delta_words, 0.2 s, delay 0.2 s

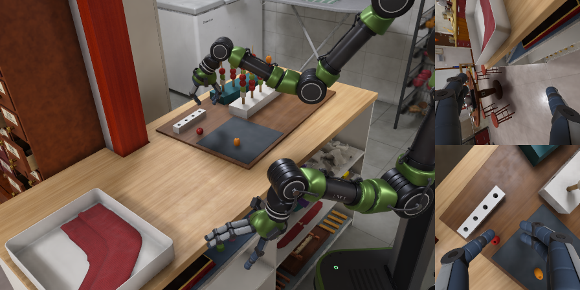R -88 733 1402, -1 98 21, 99 -2 16, 41, tips 0 -30 146, 12 28 146, -12 28 147. L -13 759 658, -78 60 -20, 58 80 15, 126, tips 0 75 145, 12 -74 147, -12 -74 147. Base. Camera 861, -3 56 83, 100 6 0

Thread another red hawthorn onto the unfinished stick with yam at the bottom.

R left 32 down 54 near 57 tipaway 0 open 1t500500500i500500500m500501500 L right 0 B500500500
